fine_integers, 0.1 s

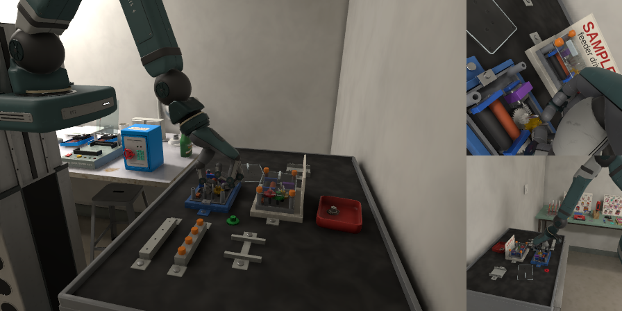R 549 -93 27, -4 -24 -97, 99 14 -8, 4, tips 19 33 106, 18 59 108, 6 44 64. Base. Camera 711 -655 315, -21 92 -33, 97 23 1
54895,-9261,2668,19645,22724,-3154,421,1877,3272,10611,1848,5941,10798,636,4445,6381,0,0,0

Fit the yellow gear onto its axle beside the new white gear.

55081,-9696,4951,20319,22269,-2839,483,1777,3272,10611,1848,6041,10798,636,4445,6581,0,0,4
